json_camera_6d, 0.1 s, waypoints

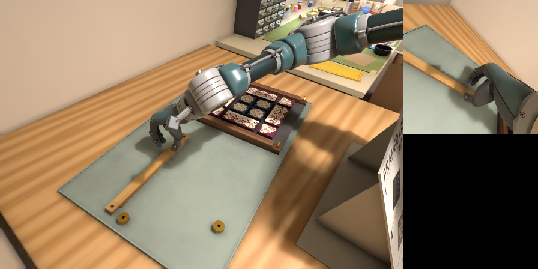R -90 24 670, -5 74 68, -85 -39 36, 26, tips 15 26 124, 24 67 125, 6 68 126, -10 40 66, -21 39 60. Base. Camera 522, 3 -75 -66
{"arm": {"position": [-0.090, 0.024, 0.670], "rotation": [-0.529, 0.553, -0.644, -0.847, -0.392, 0.358], "gripper": 0.026, "thumb": [0.015, 0.026, 0.124], "index": [0.024, 0.067, 0.125], "middle": [0.006, 0.068, 0.126], "ring": [-0.010, 0.040, 0.066], "little": [-0.021, 0.039, 0.060]}, "base": [0.000, 0.000, 0.000]}

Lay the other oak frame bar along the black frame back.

{"arm": {"position": [-0.091, 0.028, 0.670], "rotation": [-0.529, 0.552, -0.645, -0.847, -0.395, 0.357], "gripper": 0.027, "thumb": [0.014, 0.025, 0.125], "index": [0.024, 0.067, 0.125], "middle": [0.006, 0.068, 0.126], "ring": [-0.010, 0.040, 0.066], "little": [-0.021, 0.039, 0.060]}, "base": [0.000, 0.000, 0.000]}
